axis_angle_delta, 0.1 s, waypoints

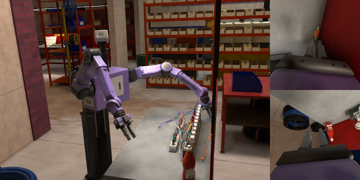R 574 -292 187, 68 -6 -73, 9 100 0, 27. L 602 588 27, 35 17 -92, 84 39 39, 13. Base. Camera 1528 -1255 859, -66 70 -29, 73 68 -5

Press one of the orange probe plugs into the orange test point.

right position: 0.0 0.1 0.0; rotation: -0.03 -0.07 1.00 0.4
left position: 0.1 0.1 -1.4; rotation: -0.76 0.34 -0.55 0.1; gripper: 1.3
base: 0.0 0.0 0.0
